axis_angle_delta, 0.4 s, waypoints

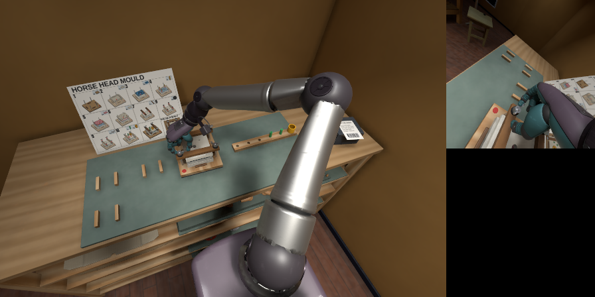R 520 125 134, 0 0 -100, 3 100 0, 20, tips 16 21 124, 16 70 125, 6 43 75, -10 40 66, -22 39 59. Base. Camera 13 129 751, 59 -20 -78, -32 -95 0

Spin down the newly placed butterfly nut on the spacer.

position: 1.7 -2.3 0.0; rotation: 0.12 -0.68 -0.72 0.2; gripper: 2.3; thumb: 0.0 0.0 0.0; index: -0.2 0.5 0.1; middle: 0.0 0.0 -0.1; ring: 0.0 0.0 0.0; little: 0.1 0.0 -0.1
base: 0.0 0.0 0.0
